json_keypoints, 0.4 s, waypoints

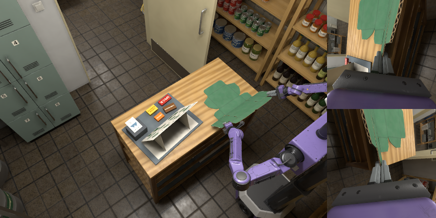R 510 -218 969, 65 34 -68, 72 1 70, 5. L 511 240 963, 66 -33 -68, -72 0 -70, 6. Base. Camera 43 1091 2583, 44 -30 -85, -58 -81 -2
{"right": {"points": [431.9, -259.4, 1049.9, 501.1, -218.2, 960.0, 519.2, -218.1, 977.5]}, "left": {"points": [432.5, 279.7, 1043.9, 502.1, 239.6, 953.8, 520.7, 239.7, 971.9]}, "base": [0.0, 0.0, 0.000]}

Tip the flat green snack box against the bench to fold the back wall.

{"right": {"points": [411.0, -262.4, 982.1, 506.7, -221.3, 921.7, 515.8, -221.3, 939.6]}, "left": {"points": [413.9, 281.4, 977.8, 510.5, 242.1, 917.7, 519.6, 242.1, 935.6]}, "base": [0.1, 0.0, 0.000]}
